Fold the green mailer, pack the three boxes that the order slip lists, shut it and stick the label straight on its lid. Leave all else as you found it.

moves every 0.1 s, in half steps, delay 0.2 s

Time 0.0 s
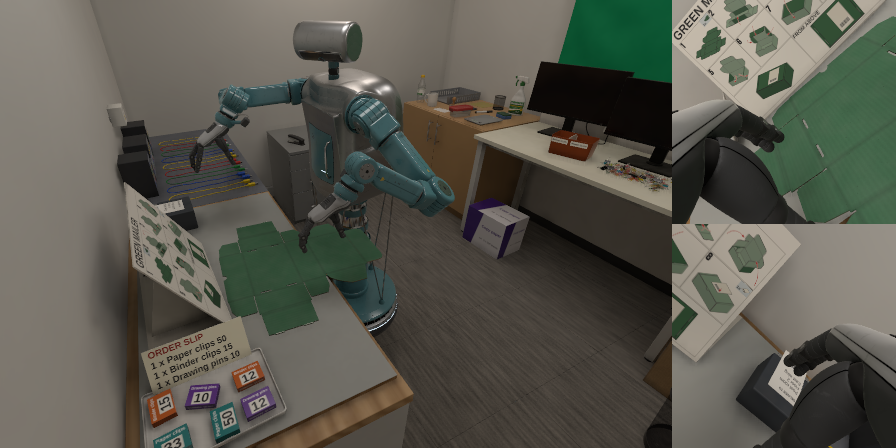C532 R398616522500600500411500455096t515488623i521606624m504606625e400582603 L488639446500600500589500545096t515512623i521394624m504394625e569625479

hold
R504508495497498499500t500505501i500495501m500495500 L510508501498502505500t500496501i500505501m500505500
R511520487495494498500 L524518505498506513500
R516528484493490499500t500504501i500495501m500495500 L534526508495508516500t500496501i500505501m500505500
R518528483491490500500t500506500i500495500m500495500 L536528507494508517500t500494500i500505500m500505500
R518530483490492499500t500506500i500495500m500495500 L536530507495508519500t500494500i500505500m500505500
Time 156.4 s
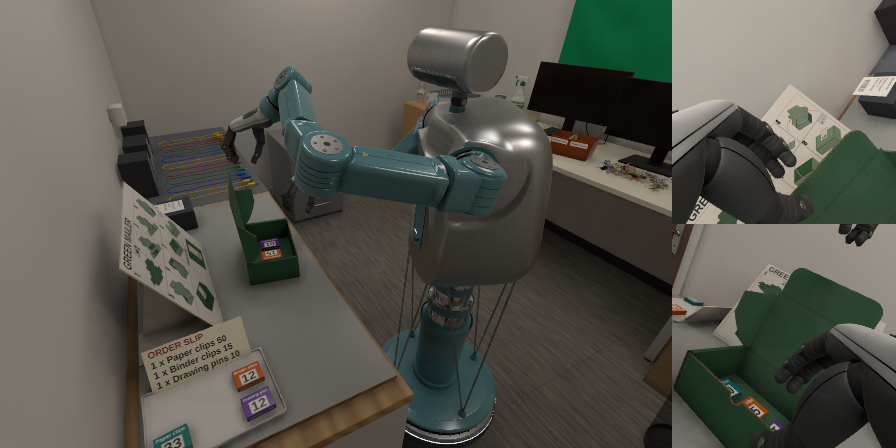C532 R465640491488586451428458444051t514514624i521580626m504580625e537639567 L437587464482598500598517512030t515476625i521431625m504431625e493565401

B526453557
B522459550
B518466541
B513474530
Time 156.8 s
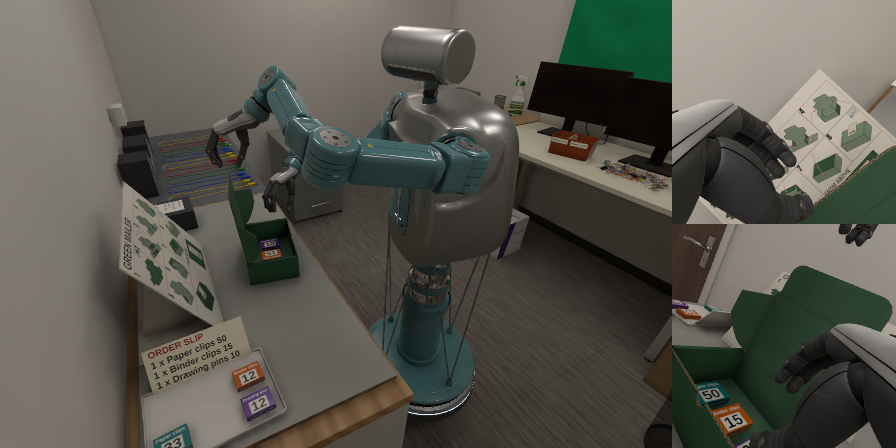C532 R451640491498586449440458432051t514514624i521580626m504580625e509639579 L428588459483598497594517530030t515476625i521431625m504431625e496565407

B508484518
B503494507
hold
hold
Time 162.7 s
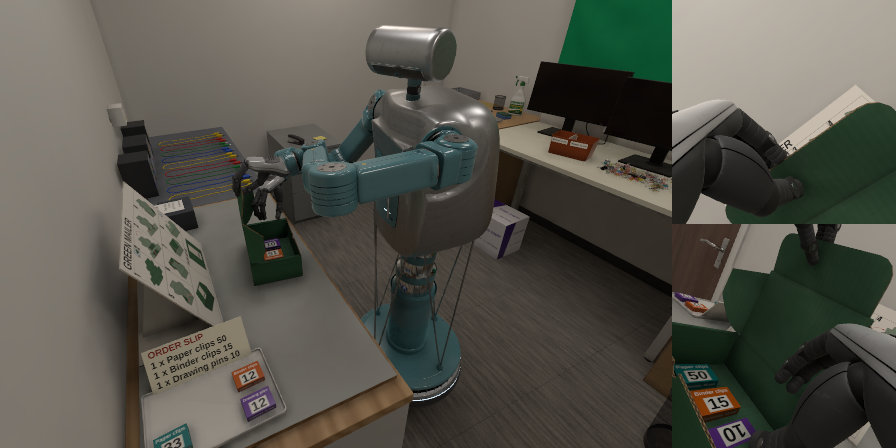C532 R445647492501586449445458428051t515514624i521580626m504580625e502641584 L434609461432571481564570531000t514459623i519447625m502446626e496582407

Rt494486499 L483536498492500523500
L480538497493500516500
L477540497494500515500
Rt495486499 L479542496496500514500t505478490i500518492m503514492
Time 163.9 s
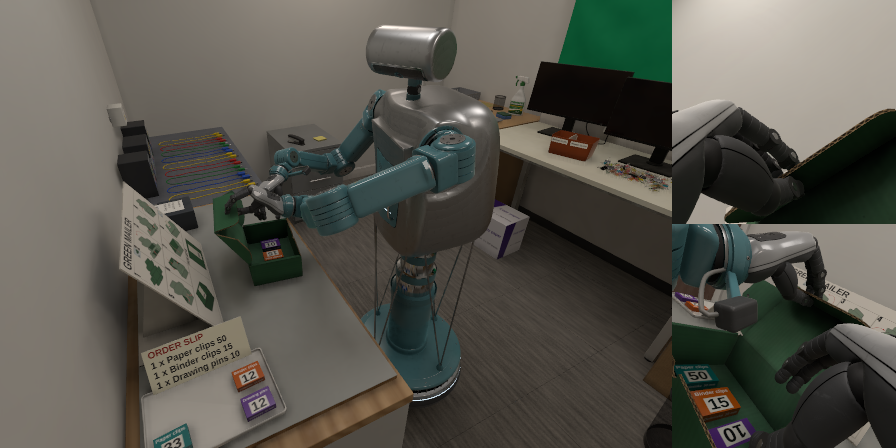C532 R445647492501586449445458428051t515513624i521580626m504580625e502641584 L426622458410536475531593522000t515460624i524448625m504446625e495597413

L525480511502500492500e511514482
Rt496489500 L526480510502500492500e512516484
L530482513501500490500t506475488i496514493m501513493e511518487
Rt496490500 L534486511503500489500t504481492i496511495m501510495e512520489
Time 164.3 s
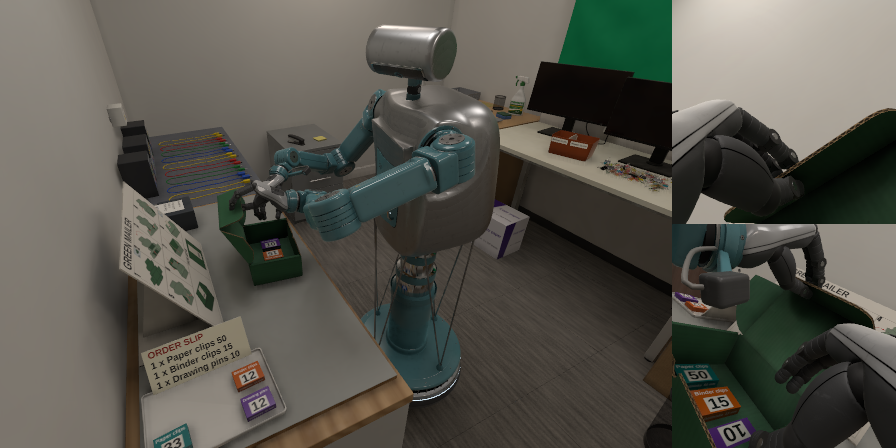C532 R445647492501586449445458428051t515514624i521580626m504580625e502641584 L430618460412539475534591523000t515460624i524448625m504446625e497600410

L531488510503500489500t501493498i499504499m500504499e512524493
L525490509502500492500t500501500i501500500m499500500e511524496
L515494506t500501500i501499500m500499500e506516499
Lt500501499i501498499m500498499
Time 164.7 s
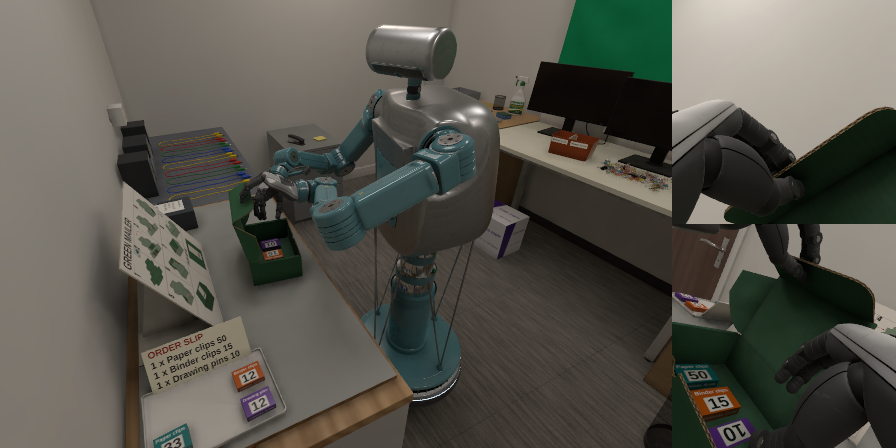C532 R445647492501586449445458428051t515514624i521580626m504580625e503640584 L438615462414546476540588524000t514460624i523448625m504445626e500604408

Lt501502500i501498500m500497500
R501514502 L500500500501500497500t501506500i501494500m500494500
R500504509 L512490505505500484500t501509501i499489501m500491500e502506499
R501492518 L525478509508500470500e503510501
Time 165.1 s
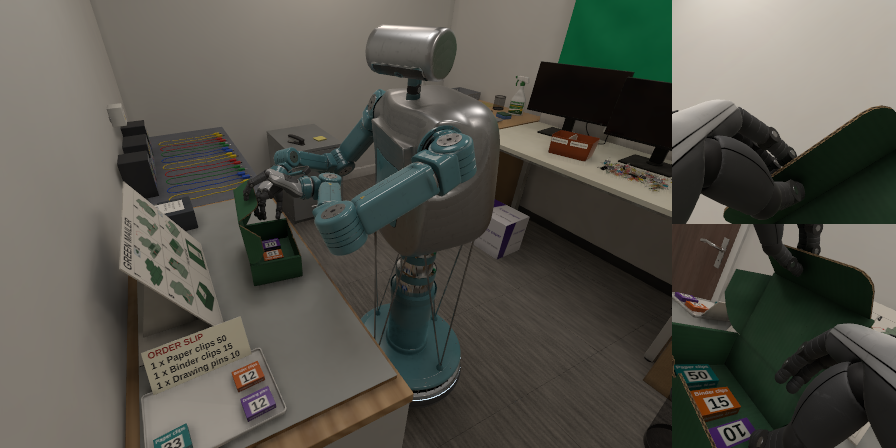C532 R445647492501586449445458428050t516514624i521580626m504580625e503640584 L439614463415547476541588524004t515463624i524445625m504442626e500605408

R499478523t498496500 L534472511510500465500i498494500e499508507
R501470527500500500500t502505501 L533472506510502465500i498499500m500499500e502510508
R513470539503500489500t503507501 L517476486510510469500t500506500i498494500m500495500e515506478
R519472554505500481500t503506500 L500480463514520476500t500512500i499489500m500490500
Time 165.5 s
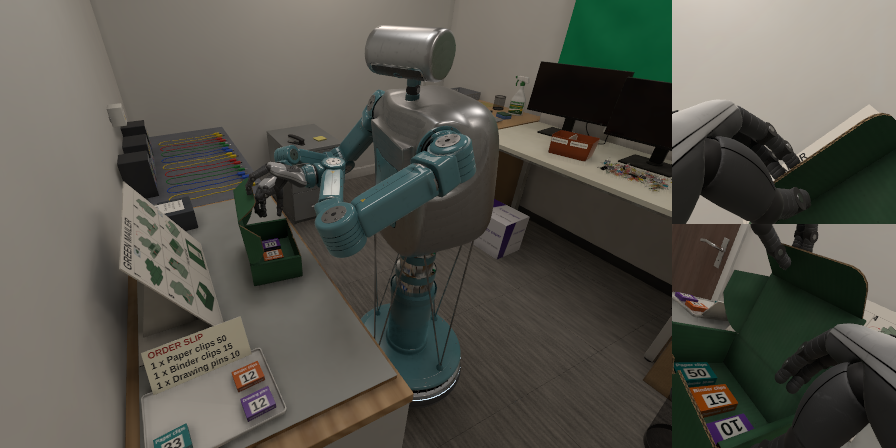C532 R445644496501586449445458428059t512506624i521580626m504580625e502639588 L445610464427565480559576529021t515471624i523435625m504434626e500607409

R501474559507500475500 L495486450516524480500t500515500i499486500m500486500
R472476557506498474500 L497490449516524480500m500490500
R446476547506498474500 L497496449515524478500i500495500
R432478529509498475500 L496502447515524478500t500502500
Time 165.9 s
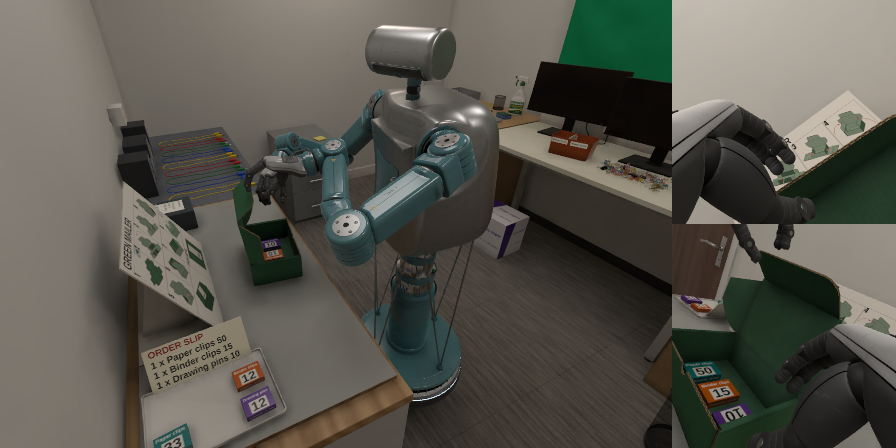C532 R446638508513587453440469427052t515513624i521580626m504580625e499632595 L446607457438579496575560526046t515483625i521423625m504422626e509606394

R424478508509500475500 L496506447518524479500
R425478489507500475500 L494510448518524479500e567474439
R429480471507500475500 L490514450517524477500
R436484456508500477500 L489514451518524479500
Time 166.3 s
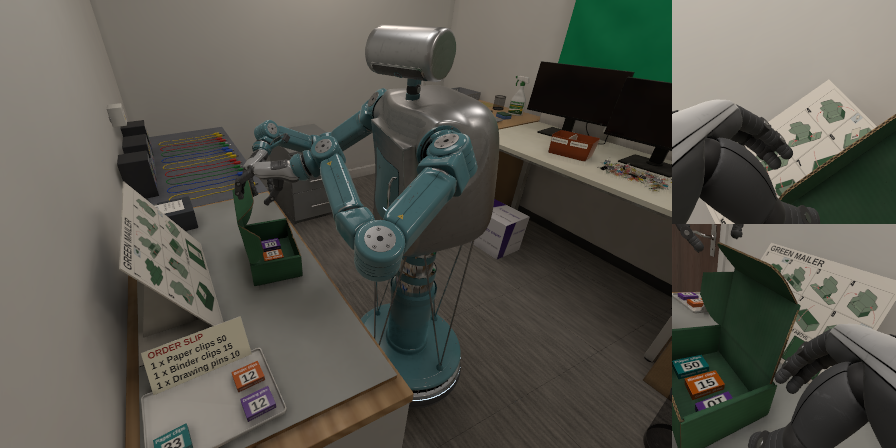C532 R432633513531585457436485425052t515513624i521580626m504580625e485623587 L446608447453587516588544518052t515487625i521420625m504419626e523601380

R452490440508500477500 L488520454518526479500
R469494433508500477500 L484522456516526480500
R484498456 L482524460516524480500
R494500485 L481528462517524477500
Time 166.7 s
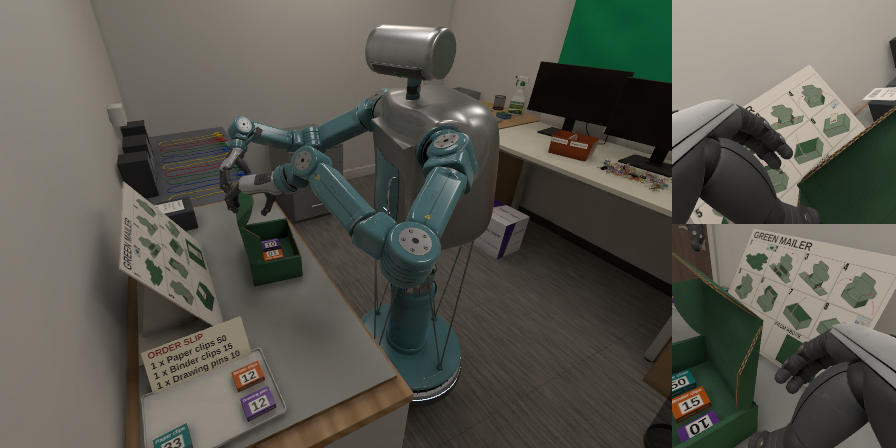C532 R421630502546580461435501424052t515513624i521580626m504580625e473613569 L444612438472590533596528505052t515487625i521420625m504419626e532597374

R498502501500502500500 L481534467517524477500
L480536472516524480500
L483542478516524480500
L487546485515524478500
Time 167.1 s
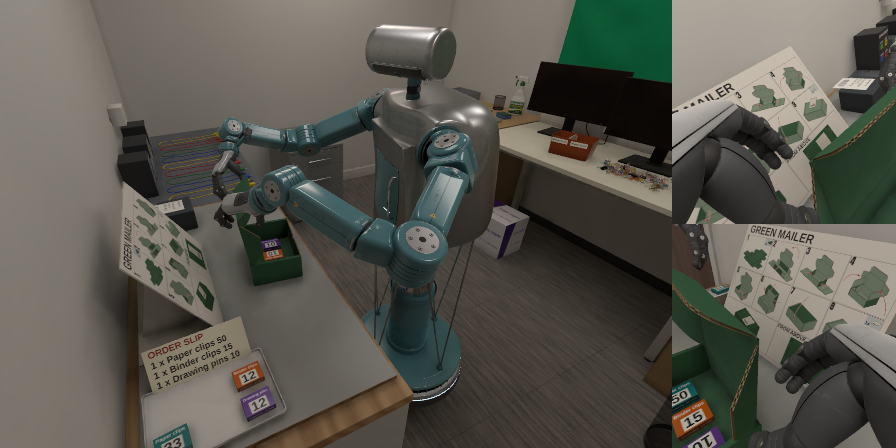C532 R420629499549579462435504424052t515513624i521580626m504580625e472612567 L441618430494588547599512490052t515487625i521420625m504419626e530598375

L493548492515524478500
L501544497514524480500
L503528498509516488500
L502510499
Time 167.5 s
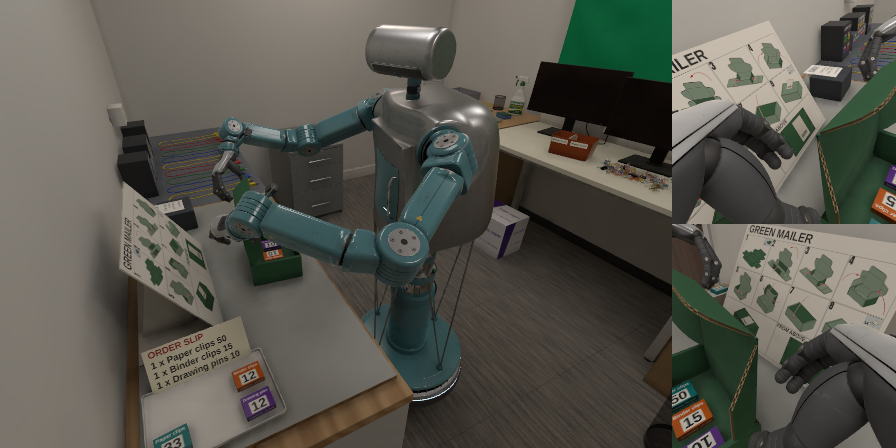C532 R420629499549579462435504424052t515513624i521580626m504580625e472612567 L439627428517581557596498473052t515487625i521420625m504419626e523602380

hold
hold
hold
hold
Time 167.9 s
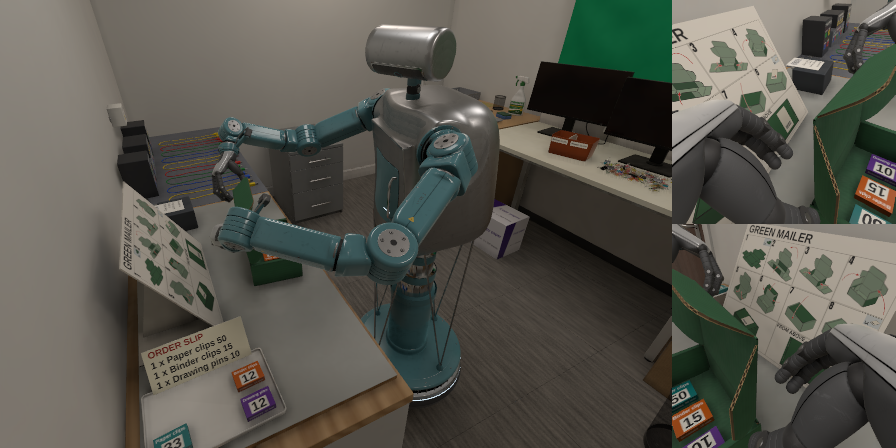C532 R420629499549579462435504424052t515513624i521580626m504580625e472612568 L440629428522578558595496469052t515487625i521420625m504419626e522603381

L501502502
hold
hold
hold
R506500485502496499500 L505500513502496499500
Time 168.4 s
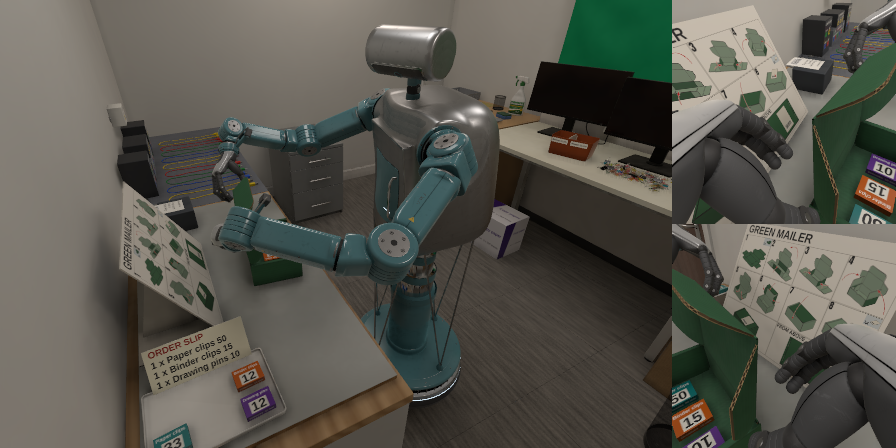C532 R420629499549579462435504424052t515513624i521580626m504580625e472612567 L440629428522579558595496469052t515487625i521420625m504419626e522603381

R511500471501494497500 L509500529501494497500
R513500463 L503500537
R513500463 L492500539
R512500464 L488500539
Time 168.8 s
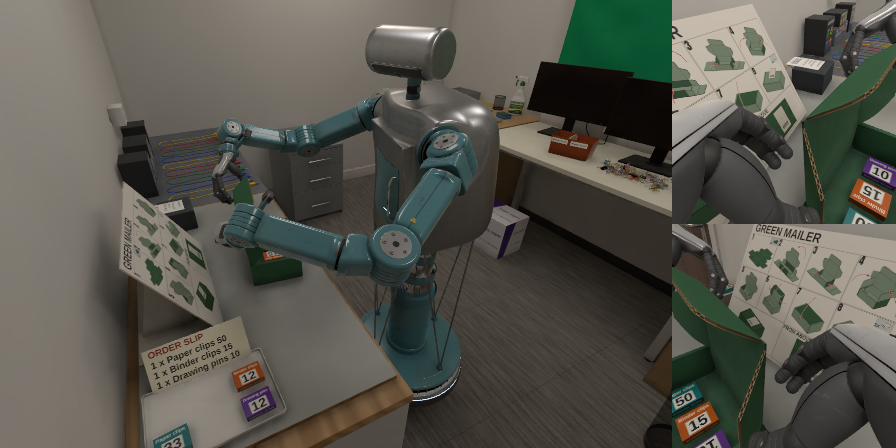C532 R422629494551578464437505422052t515513624i521580626m504580625e471612564 L441629433522578558596495471052t515487625i521420625m504419626e522603381

R513500463t500501500 L489500538e484496509
R515500466 L493500536t500497500
R517502477t501503500i500498500m500499500 L499500531
R522504490498500508500t501507500i500495500m500497500 L512504521498498508500t501497500
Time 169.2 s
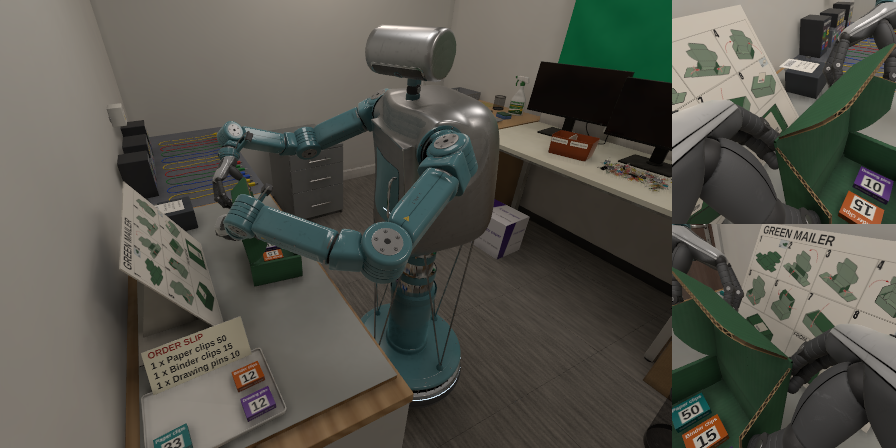C532 R425630486551578464437505423054t514511624i521581626m504580625e471613561 L439629441522578558596495471054t515489625i521419625m504419626e519603383

R526510501494500515500t501508499i500495499 L524510514495500516500
R529514507494500517500i500495499m500497499 L528514509495500519500t501496500
R528518509495498519500t501504500 L525518509495500519500
R525520509495498519500t500501500i500498500m500499500 L525520507495500519500
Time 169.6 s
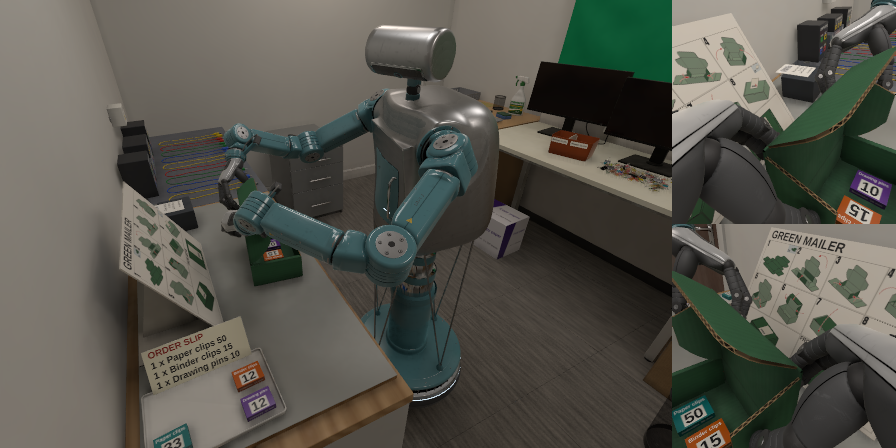C532 R429631486544581462437497423046t515516624i521578625m504577625e475619565 L443631444514581556596503472054t515488625i521419625m504419626e524605380

R525522509495500519500t500500501 L525520507495500519500t501496500
R525524507495500519500t500499500 L523522508495500519500t501497499
R523526508493500520500i500499500 L521524509493500520500
R523528508493500520500t500499500 L520524507493500520500
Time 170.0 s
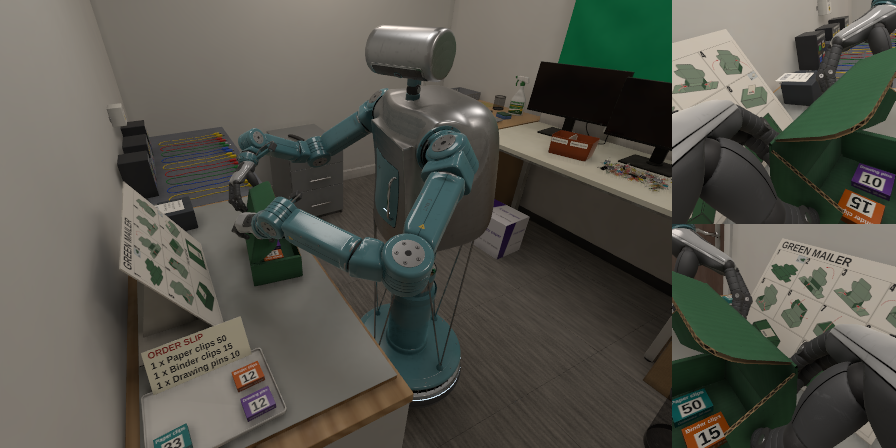C532 R434635487531585458438485423046t515516624i521577625m504576625e481626572 L447635445502585553595515471052t515486624i521419625m504419626e531607377

R523528508494498522500i500499500 L520524507494500522500
R522528506494498522500 L522524506493500525500
R523528508493500525500 L523522508493500525500
R525524509493500525500t501500500 L525518509492500523500t500499501
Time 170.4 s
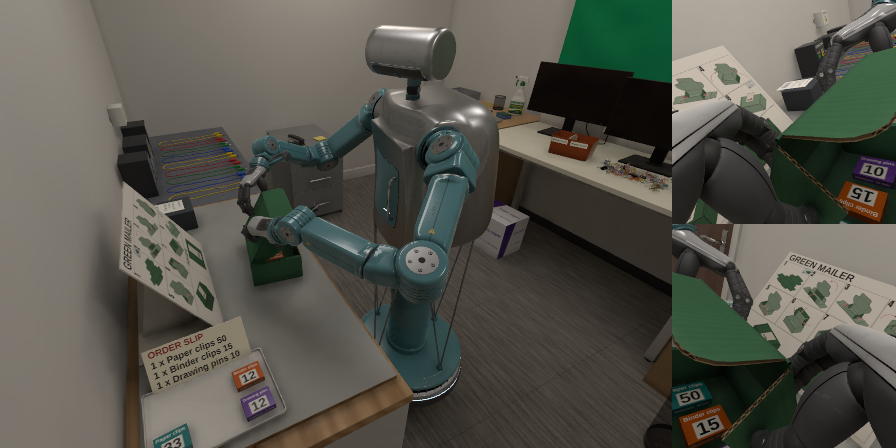C532 R438640488518587454442471424048t514514624i521578625m504576625e489632578 L451641447488587548591529470051t515486624i521419625m504419626e538609375

R528518509495500519500 L526514510493500520500
R519512505497500511500i500498500 L517508506
R506504503 L505504502499500503500t501500500i500501500
R486484508 L494502497501500502500
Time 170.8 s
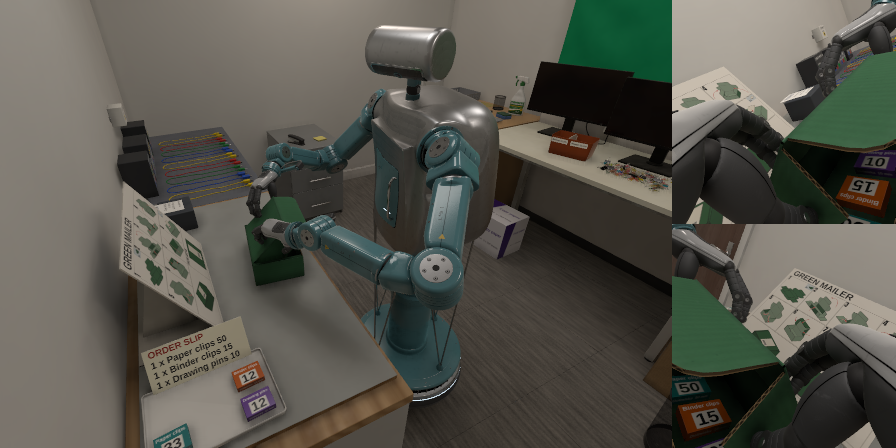C532 R443643490505586449447459426049t514514624i521579625m504576625e496637583 L456643448476586544586540468052t514486625i521419625m504419626e545612374

R473462513503500498500i500499500 L489504492499500503500t502500500
R474448515510508494500t500501500m500501500 L486506492
R484444512519516489500t500497500i500504500m500505500 L486508492498500501500
R492442507524522486500t500492500i500510500m500511500 Li500502500
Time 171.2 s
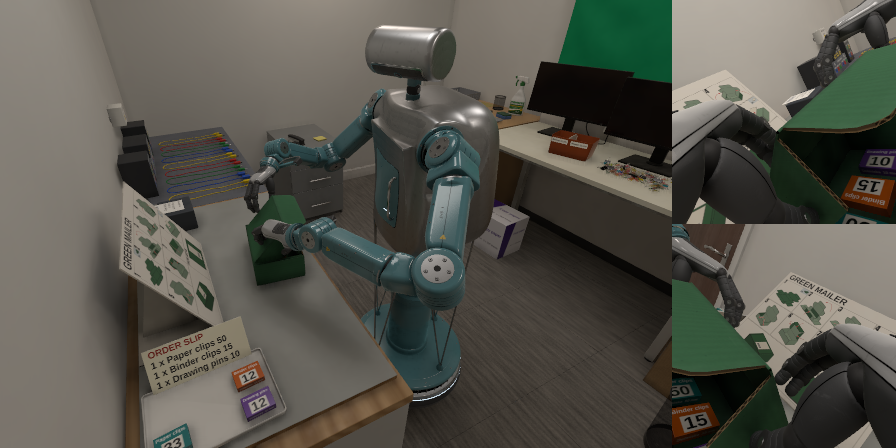C532 R439636492506588452445463425048t515514624i521578625m504576625e492633583 L454644447475586544585541468052t516487624i521419625m504419626e544612374

R498442501524522486500t500487500i500514500m500515500 L496502497
R503442494524522486500t500488500i500512500m500513500
R508444486524520486500 Lt500499500i499503500
R510450474526520485500
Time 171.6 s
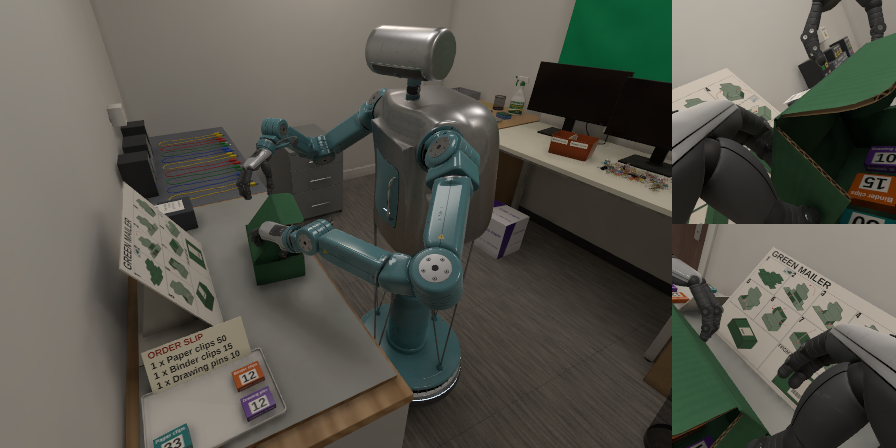C532 R438624493508594467431482430074t514503624i521592625m504591625e481624578 L453644446474586544585542468052t516487625i521419625m504419626e544612374

R511460462526522485500t501499500
R512472452525522488500
R513486445525520488500
R516500443524520486500e478452425 Lt499499500i500502500
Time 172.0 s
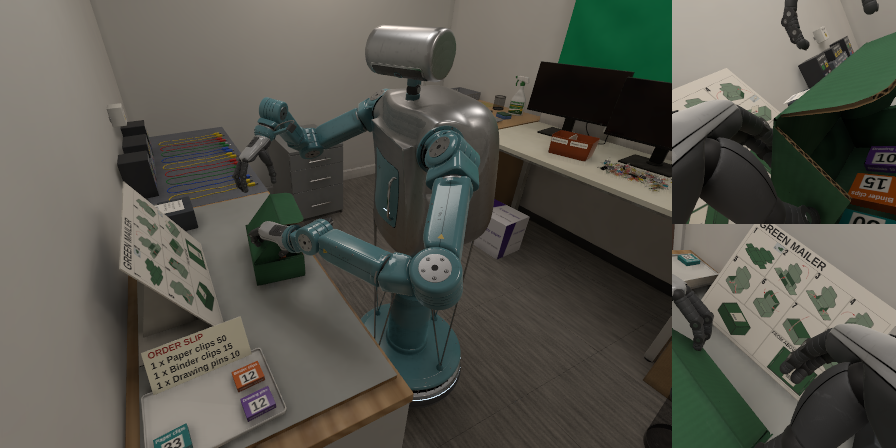C532 R441616486515598484419502441080t515499624i521594625m504594625e471613564 L453644446474586544585541468052t516487624i521420625m504419626e543612374

R518508442524520486500e482448432
R520512445524522486500e489446435
R521516447523522487500e495448434
R522518449523520487500e500452431 Li501503500
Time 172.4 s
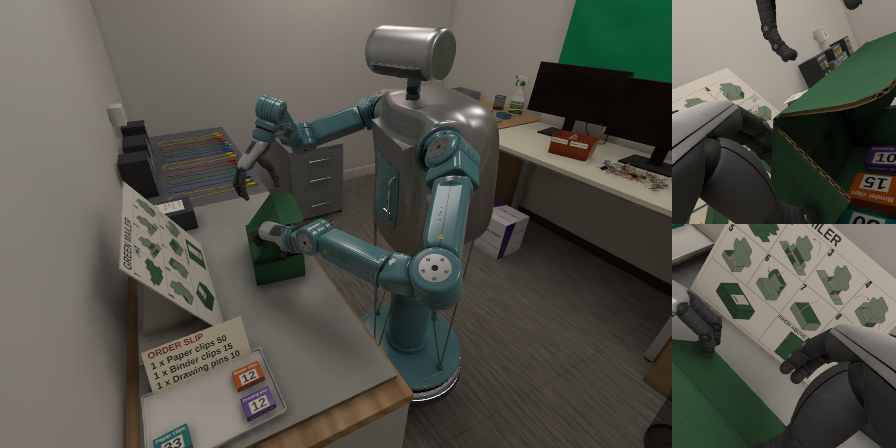C532 R445617475524597499413521456080t515499624i521594625m504594625e467602548 L453644446474586543585541468052t515487624i521419626m504419626e544612374

R522520453523518487500e506456433
R513512470514512492500
Lt501499500
hold
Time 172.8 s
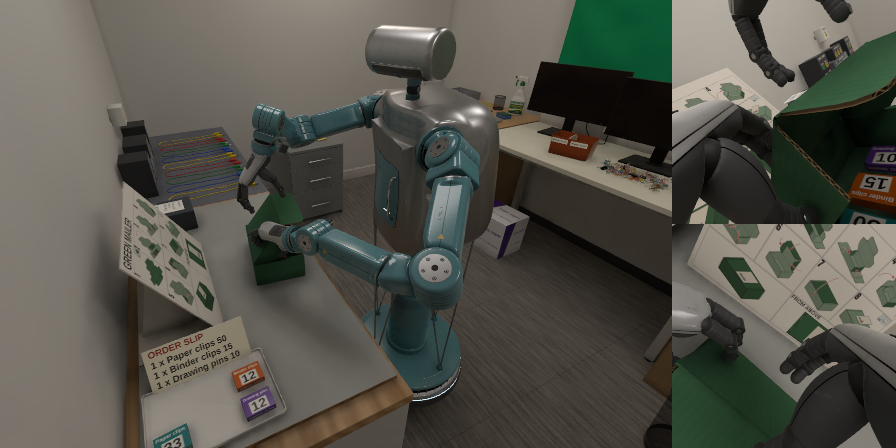C532 R449620466532594510410534472080t515499624i521594625m504594625e468593535 L453644446474586544585542468052t515487624i522420626m504419626e544612374

Lt501500500
R502502499 L500502500i500503499
R505508502498500505500 L495506498
R512518505497500511500e494506522 L489512497500498500500
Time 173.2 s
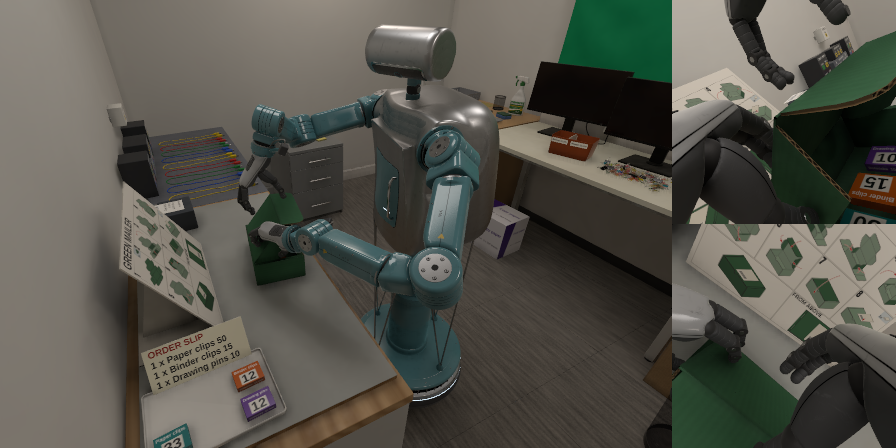C532 R449620466532594510410534472080t515499624i521594625m504594625e468593535 L453644446474586544585542468052t515487624i522420625m504419626e544612374

R516522505496500514500e494506526 L490514494i499502500
R516522505495500512500e495506524 L494514497
R516522505495498512500e496508521 L497514499
R515524506496498514500e496506521 L498516501i500501500
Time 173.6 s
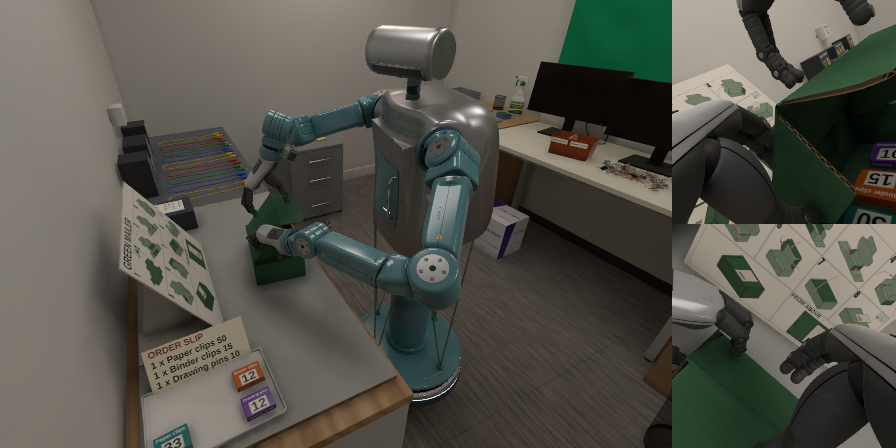C532 R452624467524597507407525471080t515499624i521594625m504594625e467595540 L451647445474586543585542469052t515487624i521420625m504419626e543613375

R514524504495500516500e496500521
R514524504494500517500e494492522
R514526504494500517500e494490522 L498514501t498501500
R510526506495500519500e498500517 Lt498502500
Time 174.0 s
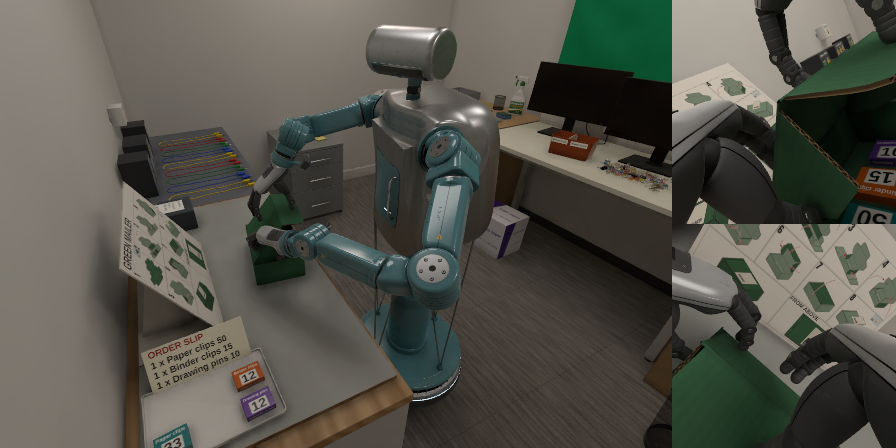C532 R455630467512599504405513470079t515499624i521594625m504594625e466595545 L451647445474586543585541469050t517485624i521420625m504419626e543613375

R506528503494500515500e501510511 Li500500501
R503530501498500508500 L498512501501500502500t497503500i500499500
R495528498 Li500499500
R492526498501500497500t499500500 Lt496504501
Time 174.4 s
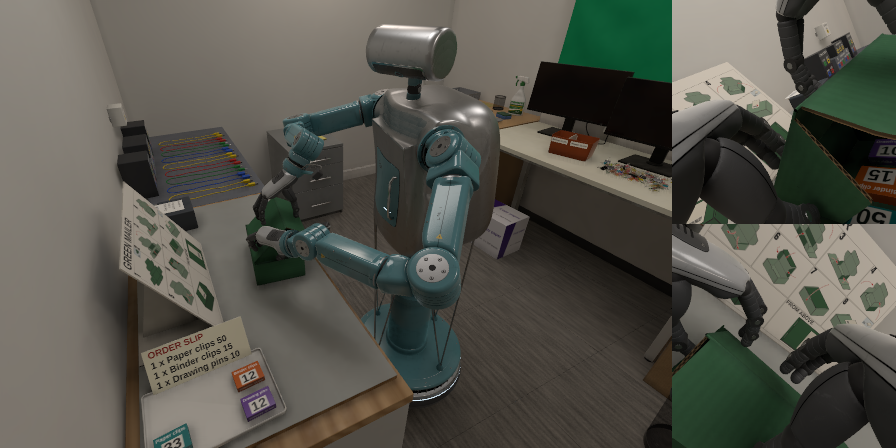C532 R457635468501600501405501470080t515499624i521594625m504594625e466596547 L451647445474586543586541469050t517485624i521421625m504419626e543612375

R486526496502500495500
R484526495502500492500
R478524494502500492500 Lt496505500
R478520494502500492500t500503501 Lt495505500
